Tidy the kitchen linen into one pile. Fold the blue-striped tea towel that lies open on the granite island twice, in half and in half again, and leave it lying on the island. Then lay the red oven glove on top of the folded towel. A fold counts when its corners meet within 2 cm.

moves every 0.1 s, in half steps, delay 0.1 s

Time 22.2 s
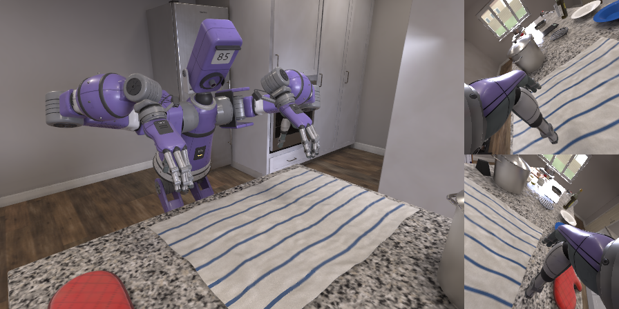C520 R466567398501600500562500421096t515488623i521606624m504606625r487607622e382534442 L548569447500600500439500579096t515512623i521394624m504394625r487393622e577543525

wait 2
L498502501500500504500
L493506504501500509500
L490512506501502513500
L484516508503502520500e506506510
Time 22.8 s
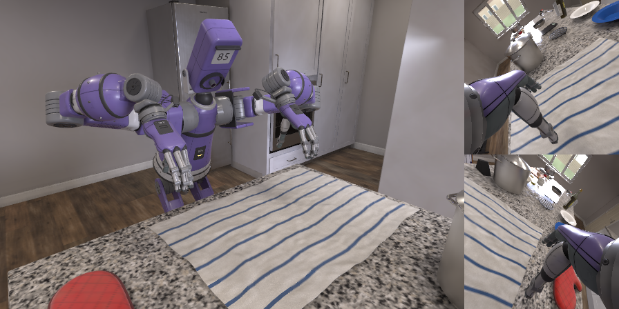C520 R466567398501600500562500421096t515488623i521606624m504606625r487607622e382534442 L547570448495600501439496579096t515512623i521394624m504394625r487393622e577544526

L479518511505500527500e508504514
L473518514506500532500e511504517
L469520519507500538500e512512523
L463514520506500543500e511518521
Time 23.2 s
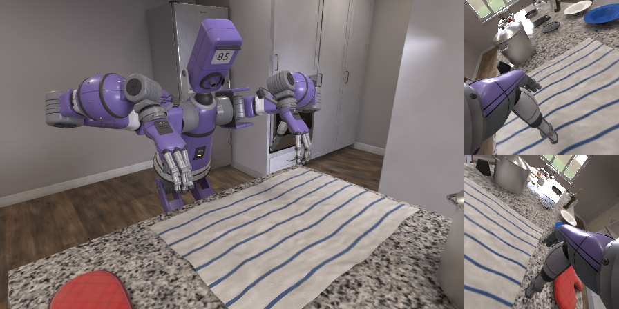C520 R466567398501600500562500421096t515488623i521606624m504606625r487607622e382534442 L540574451473596505442480579096t515512623i521394624m504394625r487393622e579545529

L458510524506496551500e514518529
L454504524508494559500e514518534
L453494527509492563500e513522532
L450482526510490569500e512522535
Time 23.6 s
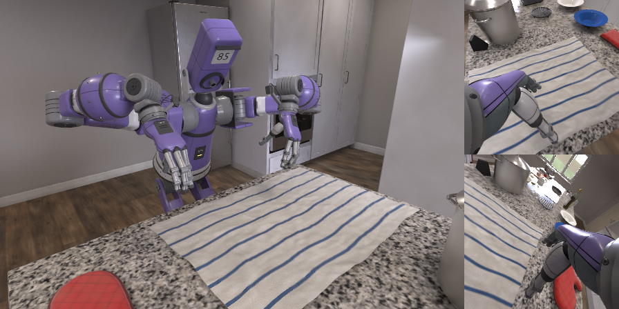C520 R466567398501600500562500421096t515488623i521606624m504606625r487607622e382534442 L530574456438578507452455575096t515512623i521394624m504394625r487393622e581549535

L453472527510486574500e513526539
L460450523511482578500e511518545
L470444521514480583500e511522548
L483426515515476585500e509522549
